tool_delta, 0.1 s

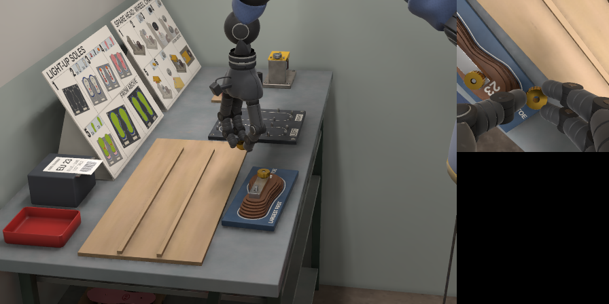R 17 680 1591, -1 100 1, -55 -1 83, 16, tips 0 -19 175, 15 20 177, -15 20 177. Camera 789, -1 41 91, 100 3 0

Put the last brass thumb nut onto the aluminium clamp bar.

R517455501501500457485t500504498i500496499m500497499
